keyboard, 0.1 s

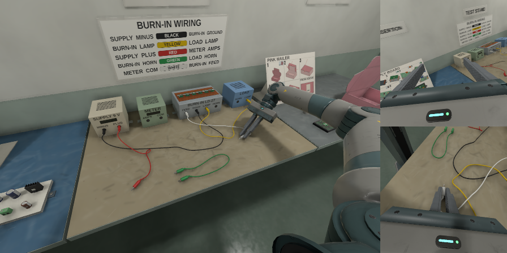R 271 525 555, -56 73 -39, -57 0 82, 12. L -626 216 83, 4 7 100, 99 11 -5, 128. Base. Head -22 40. Camera 543, 0 65 76, 100 0 0

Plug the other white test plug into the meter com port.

R> r5 x12
